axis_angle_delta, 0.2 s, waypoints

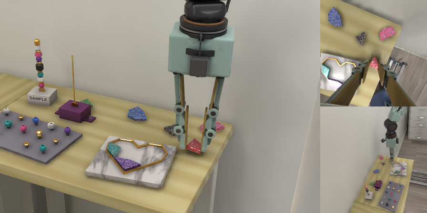R 674 469 42, 0 0 -100, 23 -97 0, 31. Camera -129 234 560, 82 32 -47, 38 -92 3

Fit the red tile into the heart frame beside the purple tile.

position: -0.4 0.4 1.5; rotation: -0.05 0.05 1.00 7.5; gripper: 2.1
